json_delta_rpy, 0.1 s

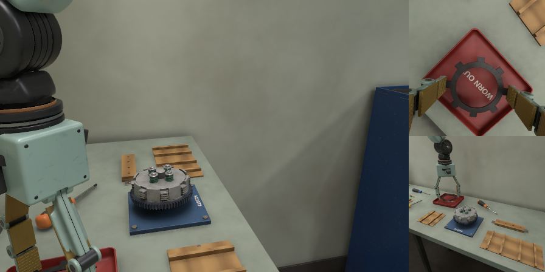R 781 287 48, 0 0 -100, -99 14 0, 127. Base. Camera 429 524 395, 42 -85 -32, -90 -44 0

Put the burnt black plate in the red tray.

{"arm": {"position": {"x": 0.0, "y": -0.6, "z": -8.7}, "grip": 0.66}}
